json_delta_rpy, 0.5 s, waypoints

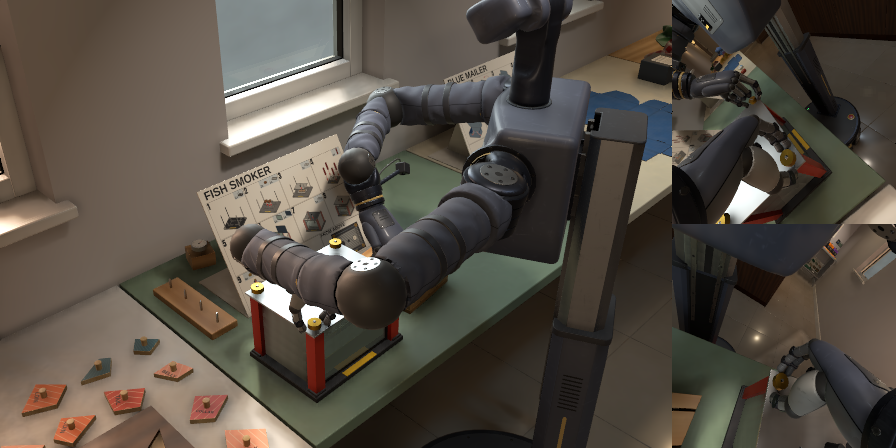R 265 108 183, 0 0 -100, -80 61 0, 33, tips 15 23 125, 23 71 125, 7 71 125, -10 40 65, -21 39 59. L 353 311 183, 0 1 -100, 59 80 1, 33, tips 15 -23 125, 23 -70 126, 6 -71 125, -10 -41 66, -21 -39 60. Base. Camera -74 1307 1062, 30 -79 -53, -94 -35 -1

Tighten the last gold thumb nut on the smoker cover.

{"right": {"position": {"x": -0.2, "y": 1.1, "z": -0.1}, "rotation": {"roll": -0.1, "pitch": 0.2, "yaw": 42.0}, "thumb": {"thumb_x": 0.4, "thumb_y": -0.4, "thumb_z": 0.1}, "index": {"index_x": 0.0, "index_y": -0.1, "index_z": 0.0}, "middle": {"middle_x": 0.1, "middle_y": 0.4, "middle_z": 0.1}, "ring": {"ring_x": 0.0, "ring_y": 0.0, "ring_z": 0.3}, "little": {"little_x": 0.2, "little_y": 0.6, "little_z": 0.1}}, "left": {"position": {"x": -1.1, "y": 0.8, "z": 0.5}, "rotation": {"roll": -0.5, "pitch": 0.0, "yaw": 41.8}, "thumb": {"thumb_x": -0.1, "thumb_y": -0.2, "thumb_z": -0.1}, "index": {"index_x": 0.1, "index_y": 0.0, "index_z": 0.0}, "middle": {"middle_x": 0.2, "middle_y": -0.3, "middle_z": 0.0}, "ring": {"ring_x": -0.1, "ring_y": -0.3, "ring_z": -0.6}, "little": {"little_x": 0.6, "little_y": -0.1, "little_z": -0.5}}, "base": {"forward": 0.1, "left": 0.0, "turn_left": 0.0}}
